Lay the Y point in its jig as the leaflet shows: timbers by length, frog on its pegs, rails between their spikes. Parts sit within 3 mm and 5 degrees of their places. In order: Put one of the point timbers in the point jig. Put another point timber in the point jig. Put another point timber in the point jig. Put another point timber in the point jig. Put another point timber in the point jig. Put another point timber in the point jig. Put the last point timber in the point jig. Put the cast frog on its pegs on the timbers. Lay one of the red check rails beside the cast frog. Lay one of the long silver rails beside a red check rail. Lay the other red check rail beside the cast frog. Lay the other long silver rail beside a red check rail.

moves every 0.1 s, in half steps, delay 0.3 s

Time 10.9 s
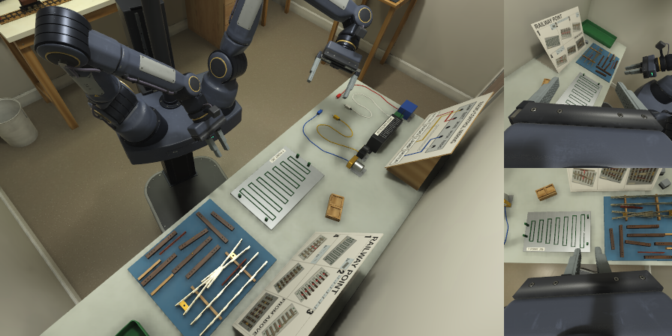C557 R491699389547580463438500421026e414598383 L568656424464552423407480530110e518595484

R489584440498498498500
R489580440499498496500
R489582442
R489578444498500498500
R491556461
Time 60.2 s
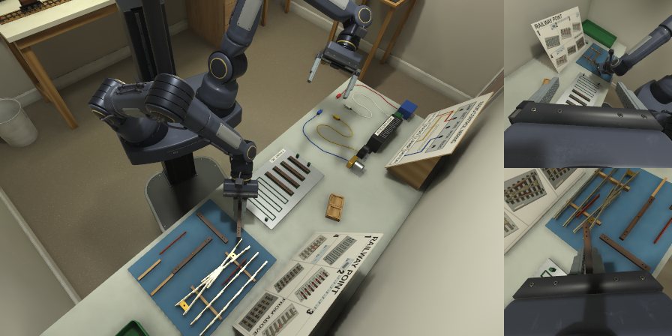C557 R507735353502576436400500497013e461627377 L568656424464552423407479530110e518595484

R551498561500462500500
R552498563502460500500
R552502563502460498500
R550512563500460498500
R550524563500460500500
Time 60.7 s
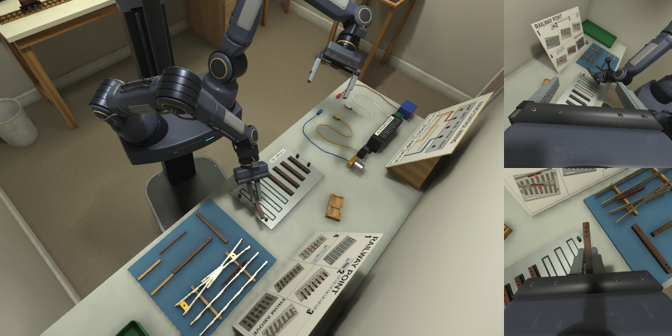C557 R522735369524577440408499461013e465627384 L568656424464552423407479530110e518595484

R545540556500464500500
R540550549500470498500
R522540531500482498500
R508524513500492500500
R499510504500496500500
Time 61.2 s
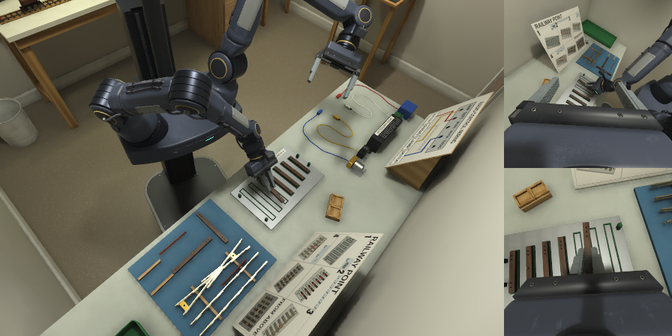C557 R536742385543577453427499432013e471632388 L568656424464552423407479530110e518595484

hold
hold
hold
R498502500
R498506500
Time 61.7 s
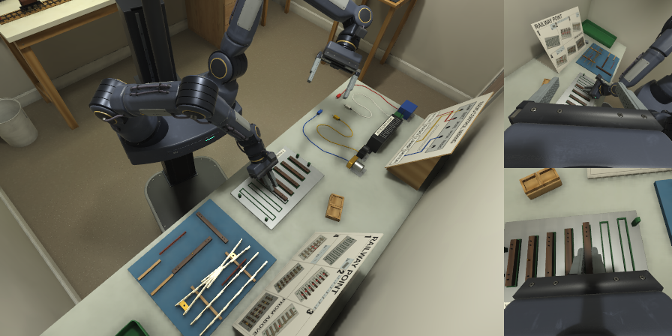C557 R538747388546577456432499427013e474637389 L568656424464552423407480530110e518595484

R498510500
R498512500
R498510502
R498506502
hold
hold
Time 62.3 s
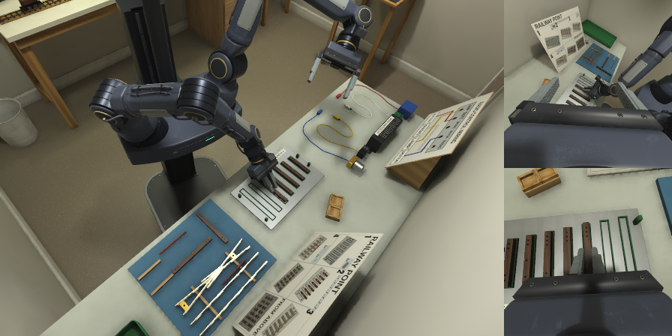C557 R538749388546577456432499427013e475639389 L568656424464552423407479530110e518595484

hold
R498500502500500500511
hold
hold
hold
R498492500
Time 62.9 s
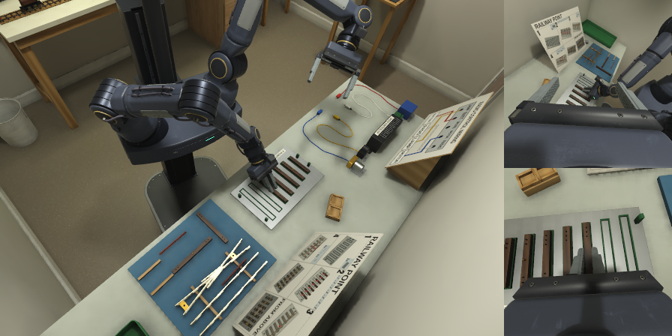C557 R538750388547576455431499427013e476640390 L568656424464552423407479530110e518595484

R496484499
R485468494
R466448482
R442446466502500500503
R419464455
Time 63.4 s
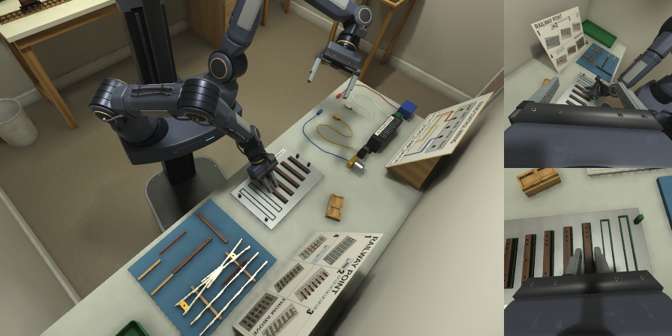C557 R538749388547577456431499427024e475639390 L568656424464552423407479530110e518595484

R404482445
R400494445
R398498445
R398500445500502502500
R398500445
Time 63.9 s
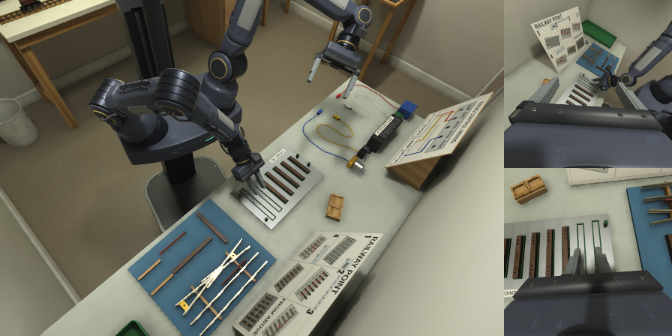C557 R522739379547577457432500427027e463626381 L568656424463552423407479530110e518595484

R400500445
R402500445502500500500e424490450
R400500445e417492453
R417502455e428498463
R445504471
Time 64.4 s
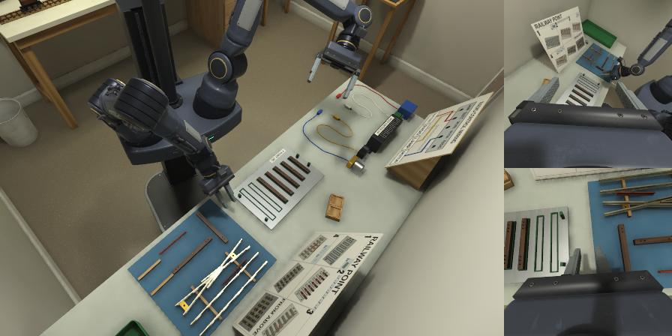C557 R496739365546577456431500427027e446623366 L568656424463552423407479530110e518595484

R472504486
R489502495
hold
hold
hold
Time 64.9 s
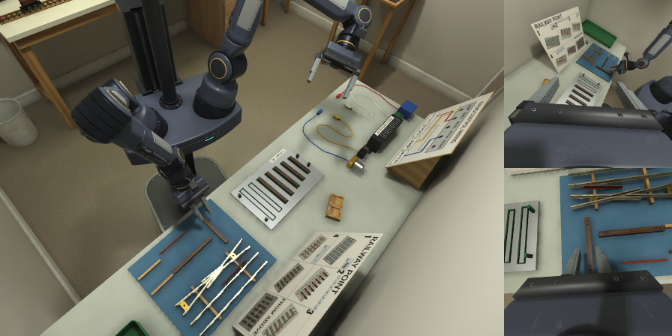C557 R477740354546578457431500427027e430622357 L568656424464552423407479530110e518595484

hold
hold
R500498502
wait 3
R507510491
R518520482
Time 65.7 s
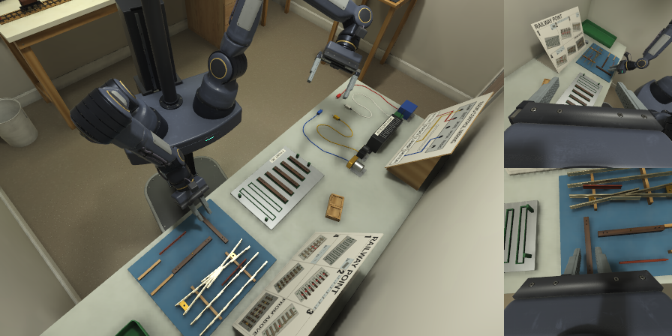C557 R477740354546578457431500427027e430622357 L568656424464552423407480530110e518595484

R527528475
R528530473
R518532482
R505528493
R498520498
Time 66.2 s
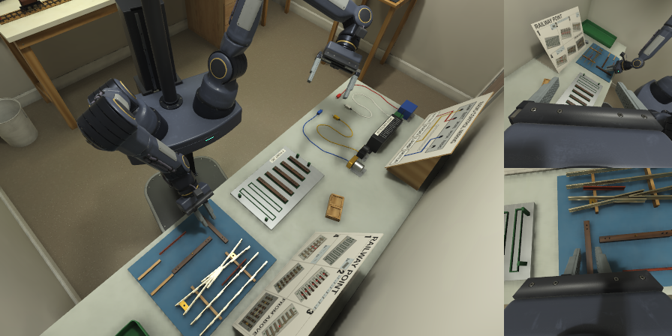C557 R482745350545578457431500427027e432626355 L568656424464552423407479530110e518595484

R498512500
R500506502
hold
hold
R498498500500500500473
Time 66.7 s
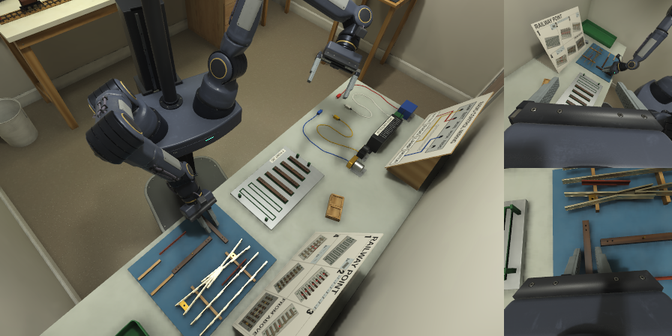C557 R484751348545578457431500427027e435633351 L568656424464552423407480530110e518595484

hold
hold
hold
hold
hold
hold
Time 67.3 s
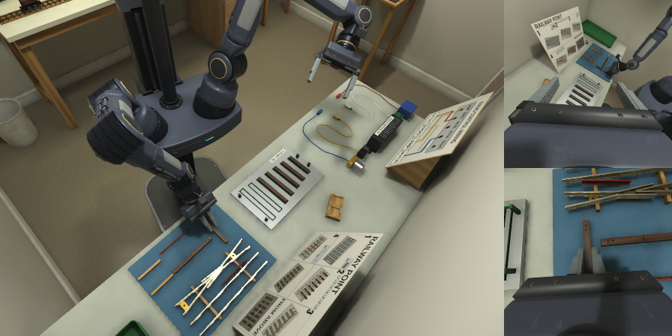C557 R484751348545578457431500427013e435633351 L568656424464552423407480530110e518595484

hold
R498492502
R501482504
R520464517e514462532
R541448529e528448552
R559448544e543450562
R572460552
R580478556
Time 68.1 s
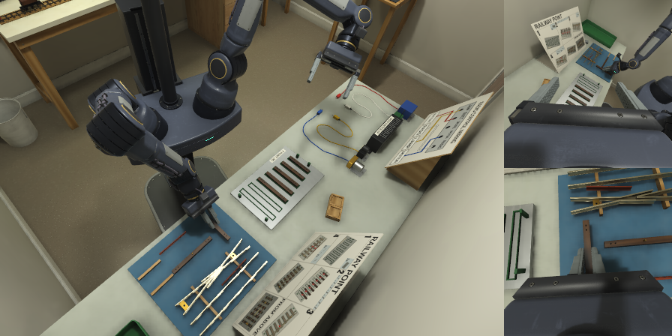C557 R487745350546578457431500427013e436629354 L568656424464552423407480530110e518595484

R581492557
R583498559
R583498559
R581506559e561518558
R578514556
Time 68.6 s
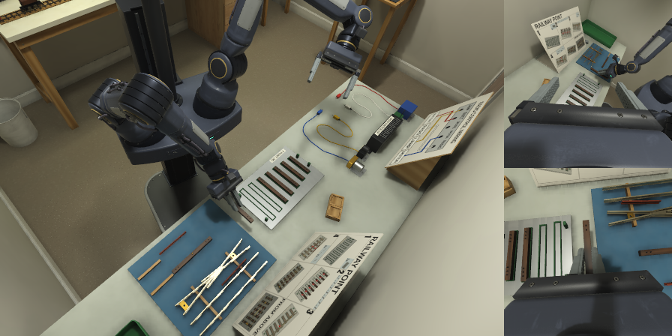C557 R507739364545578457431500428013e450622370 L568656424464552423407479530110e518595484

R568528549
R557536540
R533532524
R511518509
R500506502
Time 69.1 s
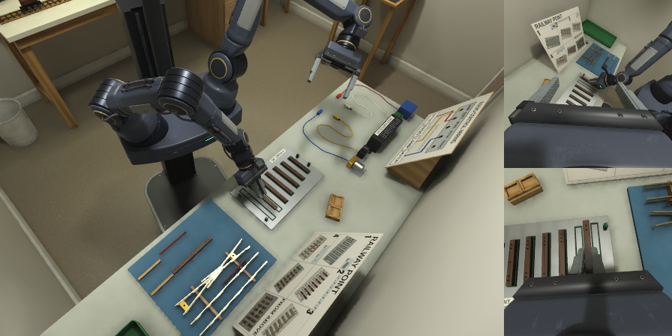C557 R528743379545578457431500428013e466628384 L568656424464552423407480530110e518595484

hold
hold
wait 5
R496502501
R496506501
R498510500
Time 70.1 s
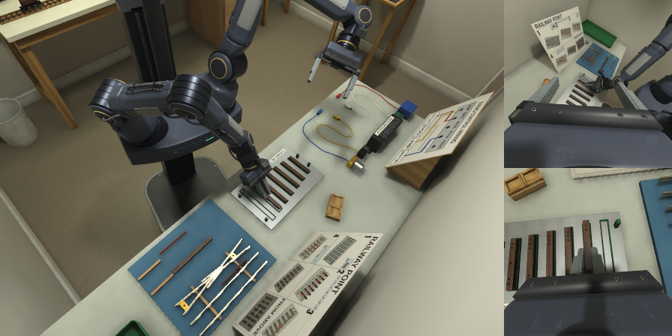C557 R532747381545578457431500427013e471634386 L568656424464552423407479530110e518595484

R498510500
R498510500
R498508502
hold
hold
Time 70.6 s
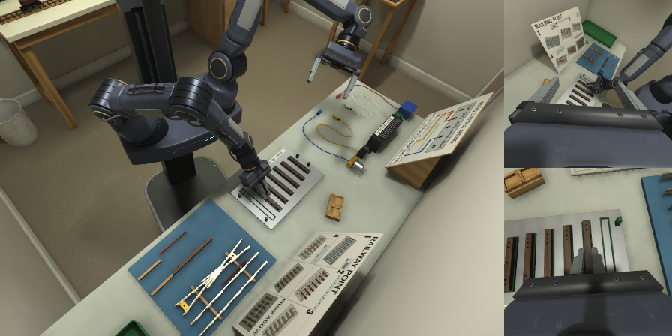C557 R531749381545578457431500427013e472635386 L568656424464552423407479530110e518595484

hold
R496500501500500500511
hold
hold
hold
hold
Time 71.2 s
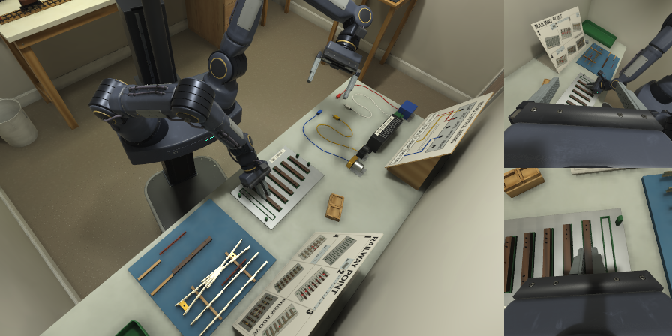C557 R532750381546578456431500427013e472636386 L568656424464552423407479530110e518595484

hold
R498492498
R496484498
R489468493500506500500
R476450481500518500500
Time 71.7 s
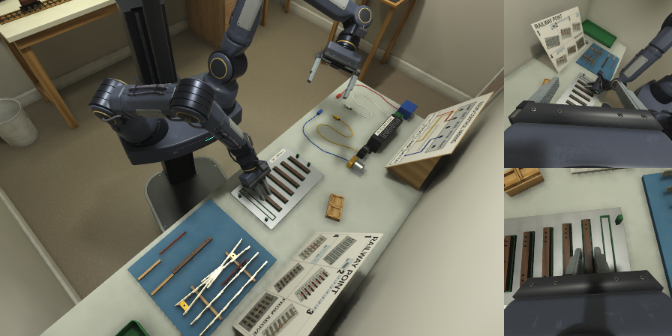C557 R531750381546578457431500427024e472636386 L568656424464552423407479530110e518595484

R464446469500528500503
R452462462500534500500
R449482457500536500500
R448492453500538500500
R447498455500540500503
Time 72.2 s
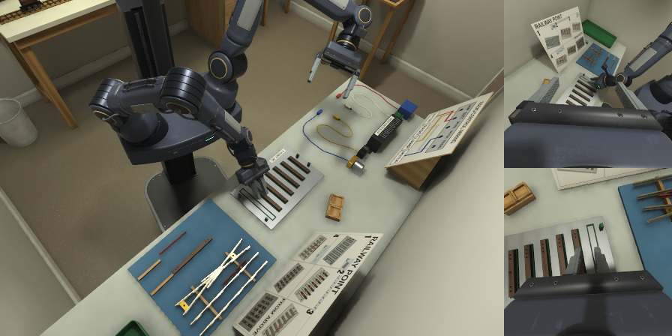C557 R526740376539578451421500438024e467629385 L568656424464552423407480530110e518595484

R449498457498538500500e497498496
R449498457498538500500e495498493
R447498457500538500500e493500489
R447498457500538500500
R447498457500538500500
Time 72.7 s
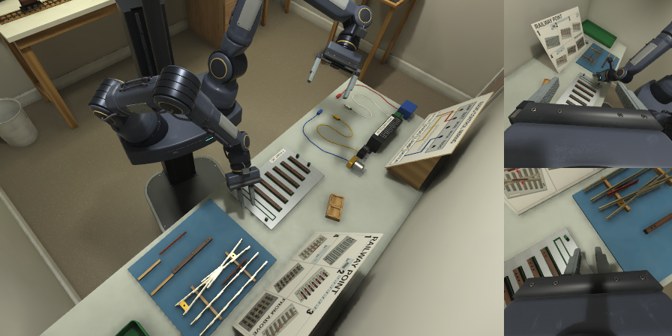C557 R512739364520578440405500469027e464626383 L568656424464552423407480530110e518595484

R449500457500540500500
R449500457500538500500
R447498457500538500500
R447498457498538500500
R449498459498538502500
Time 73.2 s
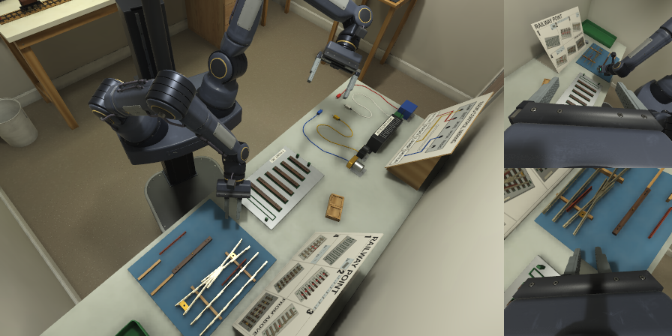C557 R499739352497578437400500505027e461626379 L568656424464552423407479530110e518595484

R447500459500538502500
R449498459500538500500
R449498459500538500500
R449498459500538500500
R450500461500536500500
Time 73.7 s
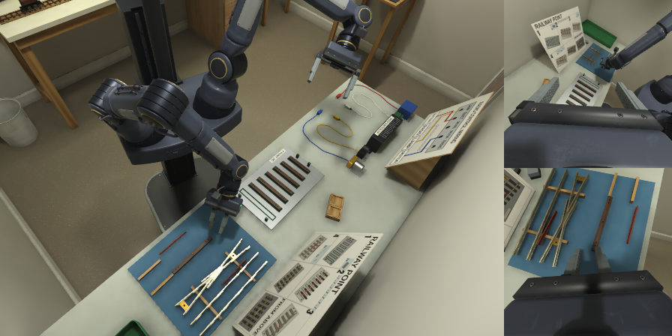C557 R485739341475577442408500540027e458628372 L568656424464552423407479530110e518595484

R458502468500530500500
R473504478498520500500
R485504488498510500500
R492502497
hold
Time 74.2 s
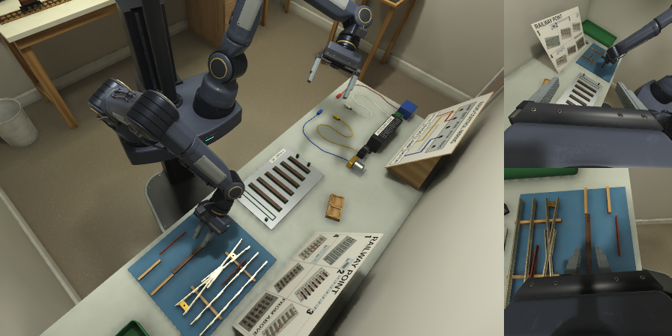C557 R473739331458578453425500566027e453630365 L568656424464552423407480530110e518595484

hold
hold
R491508491
R482520482
R473528474
R473530472
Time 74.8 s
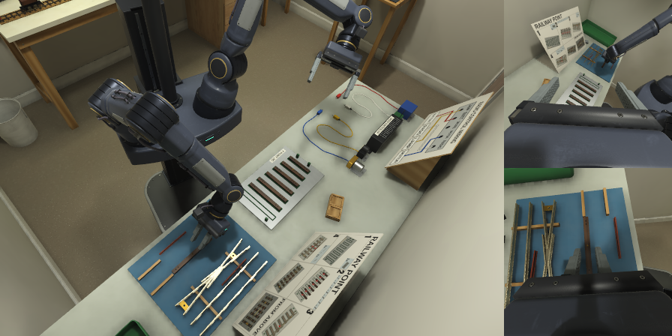C557 R472740330457577453427500568027e453631365 L568656424464552423407479530110e518595484

R480530481
R491528493
R498522500
R498514502
hold
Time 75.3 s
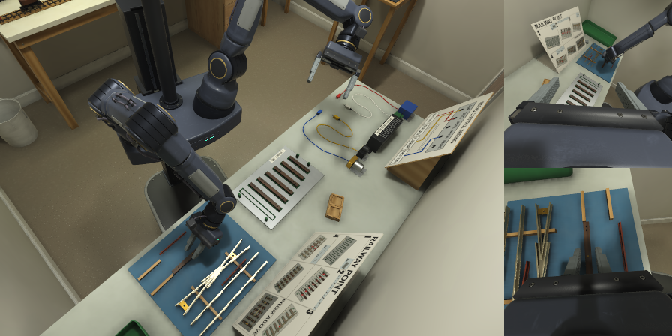C557 R467747324457577453427500568027e452635361 L568656424464552423407479530110e518595484

hold
R498500500
R498500500500500500473
hold
hold
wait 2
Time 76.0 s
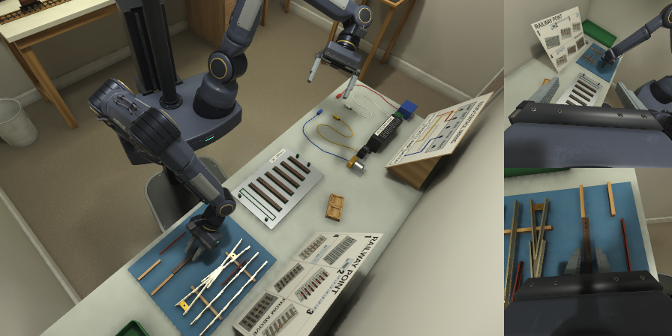C557 R467751324457577453427500568027e453638360 L568656424464552423407479530110e518595484

hold
hold
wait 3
R500488502
R503476504500498500500
R514454514500488500500
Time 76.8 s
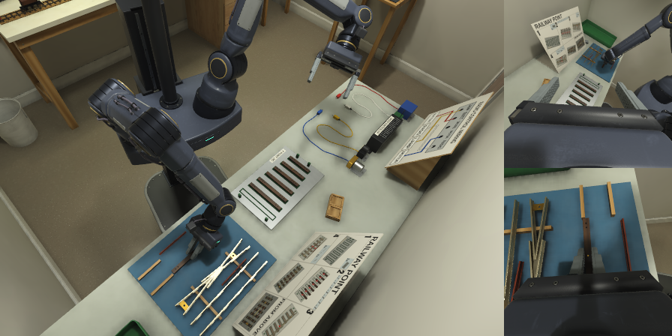C557 R467751324457577453427500568013e453638360 L568656424464552423407479530110e518595484

R527436526500476500500
R538436535500468500500
R545448540500462500500
R547470542500460500500
R549488543500460500500
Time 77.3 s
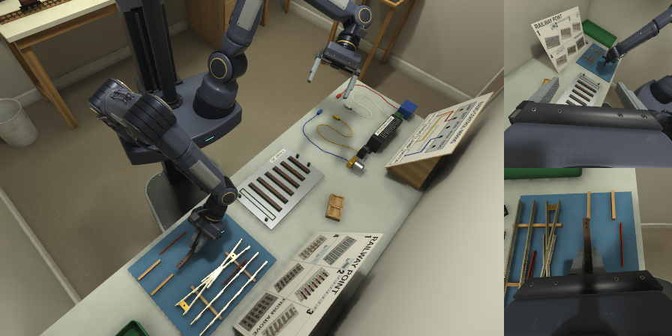C557 R471740328463577448419500559013e452631364 L568656424464552423407479530110e518595484

R547498542500462500500
R549500545500460500500
R547500542500460498500
R547500542500460498500
R547498542500462500500
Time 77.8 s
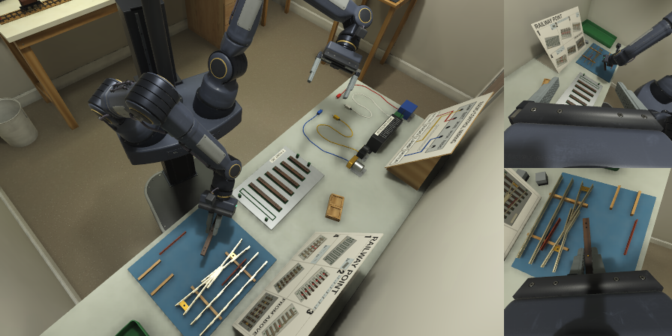C557 R485735339483577438403500526013e453623372 L568656424464552423407479530110e518595484

R549498545500462500500
R549500545500460500500
R547500544500460498500
R547498544500460498500
R547498542500462500500
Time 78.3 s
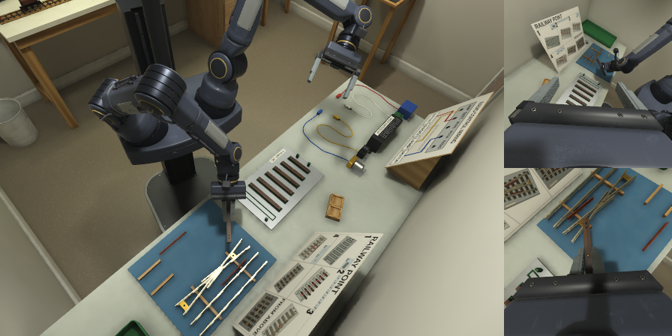C557 R498735350506577437401500490013e456622377 L568656424464552423407479530110e518595484

R549498545500460500500
R547500544500460500500
R547512544500460500500
R547524544500462498500
R543542542502464498500
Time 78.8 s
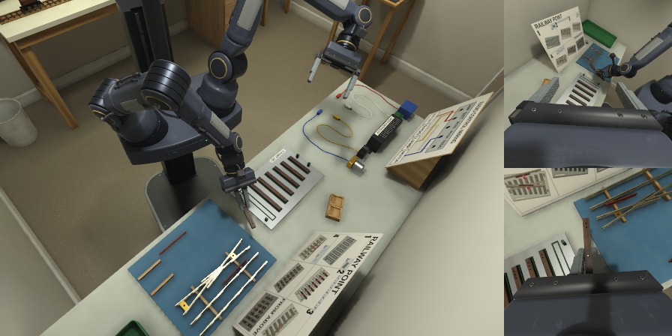C557 R512735362529577443411500454013e459621381 L568656424464552423407479530110e518595484

R536550535502468500500
R521542523500480500500
R507524511500492498500
R500510502500498498500
R498502500
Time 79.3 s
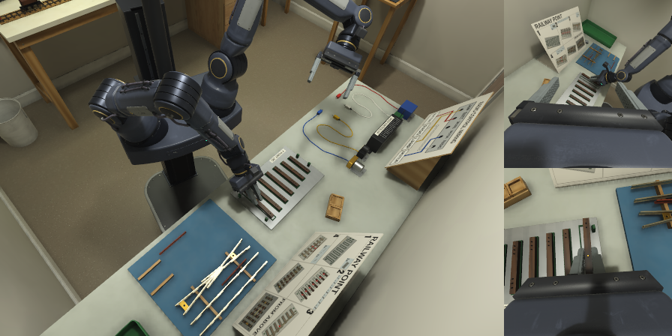C557 R524745372545578456430500428013e465629381 L568656424464552423407479530110e518595484

hold
hold
R498502500
R498506500
R498510500
R498514502
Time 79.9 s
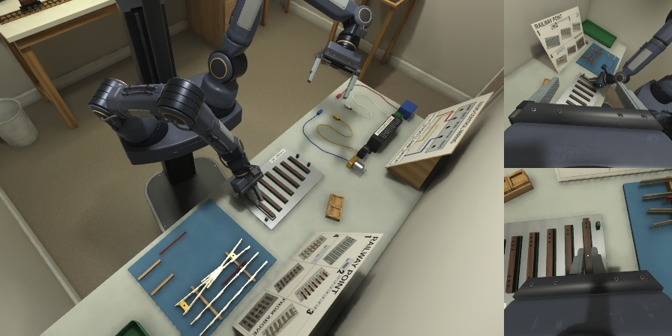C557 R524747373547577457431500427013e466632380 L568656424464552423407479530110e518595484

R498510502
R498506502
hold
hold
hold
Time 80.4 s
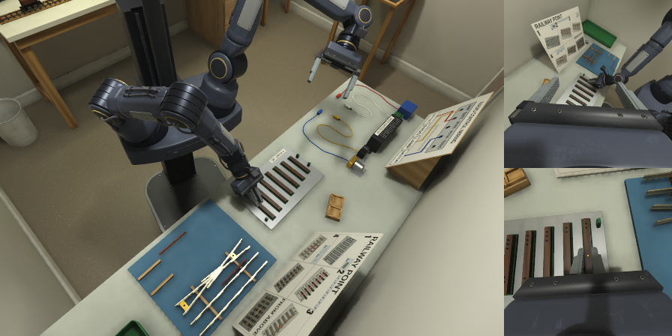C557 R524750373546577457431500427013e468634379 L568656424464552423407479530110e518595484

R498500500500500502511
hold
hold
hold
hold
hold
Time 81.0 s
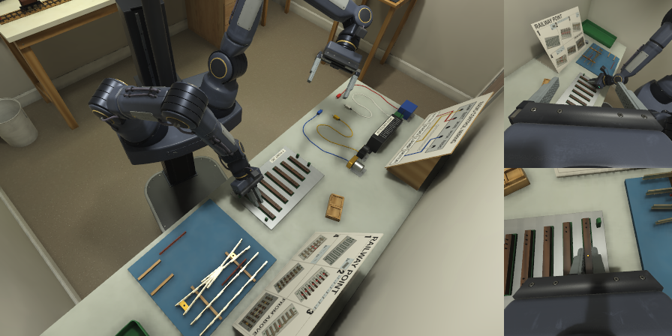C557 R524750373546577456431500427013e468635380 L568656424464552423407480530110e518595484

R496494501
R496484499
R493466491500492498500
R485446476500482498500
R477442461500472500504
R472456452500466500500
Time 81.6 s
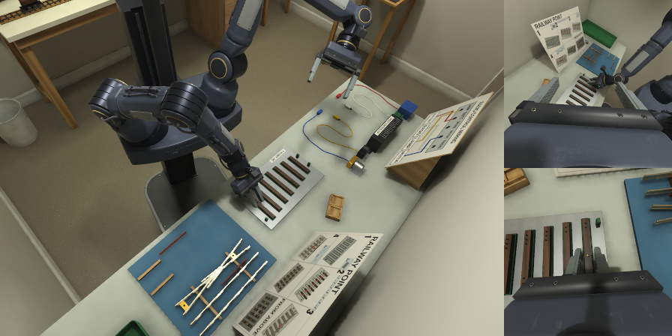C557 R524749373546577456431499427024e468634380 L568656424464552423407479530110e518595484

R469472446500462500500
R469488446500462500500
R468496448500460500500
R468498450500462498500
R469498446500462498500
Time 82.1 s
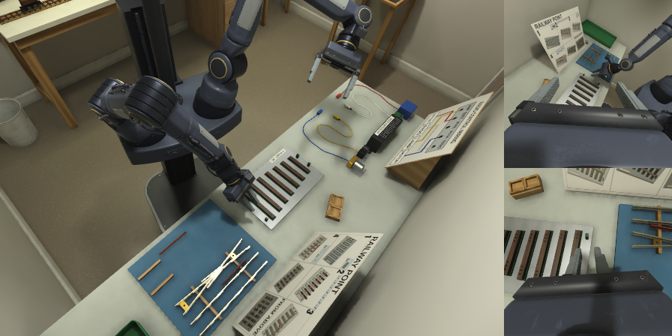C557 R519738363556577469452500412026e450624368 L568656424463552423407479530110e518595484

R469498446500462498500
R468498448500460500500
R468498448500460500500
R467498445500460500500
R467500445500462498500
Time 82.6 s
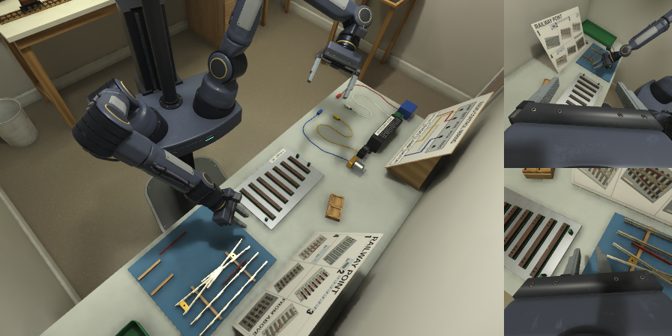C557 R511737348563577491486500401028e427629351 L568656424464552423407479530110e518595484

R468500450502462498500
R466498447502462500500
R468498450500462500500e472550480
R468498448500462498500
R466500447500462500500
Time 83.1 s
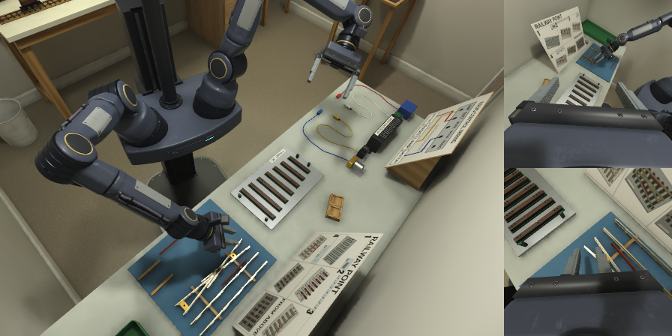C557 R502737333562577514522500403028e409641341 L568656424464552423407480530110e518595484

R468498450500462500500
R468500452500462500500
R468502452500462500500
R473502460500468500500
R481502473500480500500
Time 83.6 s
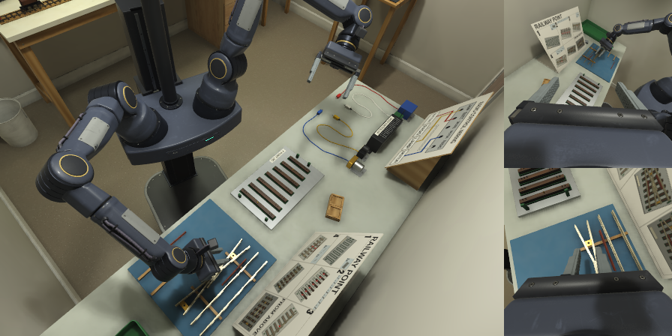C557 R494737319554577535555500416028e406653337 L568656424464552423407480530110e518595484

R490502487500490500500
hold
hold
hold
hold
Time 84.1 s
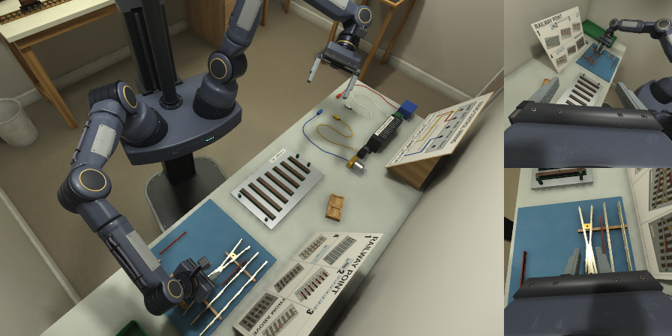C557 R488738309544577547573500432028e413663335 L568656424464552423407480530110e518595484

hold
R500500502
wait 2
R500498502
hold
R499500504
R507508511
R516518518
R523526527
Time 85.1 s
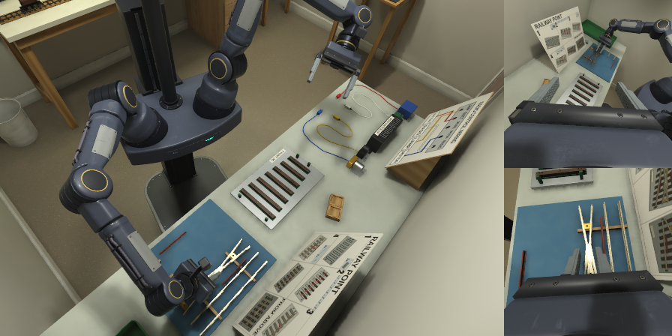C557 R488739309544577547573500432028e413663335 L568656424464552423407480530110e518595484

R525530527
R516530520500500500500
R505526509
R500520502
R498514500
